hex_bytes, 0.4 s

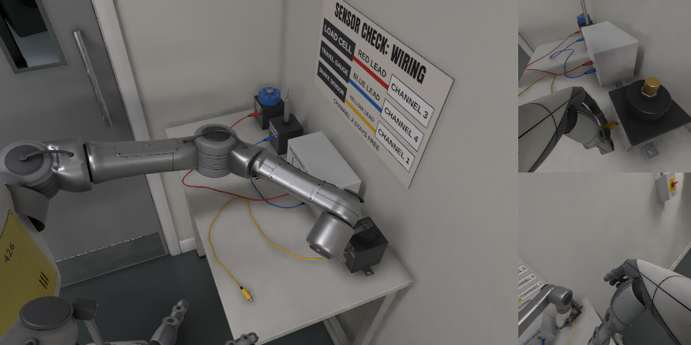R -69 565 237, 41 49 76, 87 5 -50, 104, tips 9 -10 133, 25 112 135, 7 113 135, -11 113 131. L 202 846 536, 42 90 -7, 37 -24 -90, 0, tips 18 -41 122, 19 -62 123, 7 -49 67, -11 -47 60. Camera 894, 0 71 70, 100 0 0

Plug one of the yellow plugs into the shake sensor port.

7FF7FF7FC80080080000080080080080080080080080080080080080085D803831800800800FFF800800800800800800800800800800800800
